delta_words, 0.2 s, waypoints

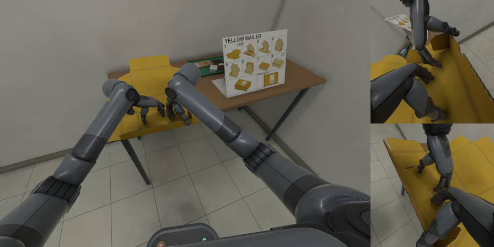R -30 465 442, 22 95 -22, -66 31 68, 95, tips 18 -12 122, 28 99 125, 6 99 125, -17 99 121. L -152 491 475, 0 100 1, -80 1 -60, 77, tips 16 0 123, 28 -92 125, 6 -94 124, -17 -94 121. Base. Head -7 49. Camera 1259, 0 75 66, 100 0 0

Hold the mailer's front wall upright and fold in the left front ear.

R right 1 down 14 away 4 tipnear 4 tipright 4 close 17t498513502i500499500m500500500r500500500 L left 1 down 14 near 1 tipnear 1 close 1t501498501i500500500m500500501r500500500 B500500500
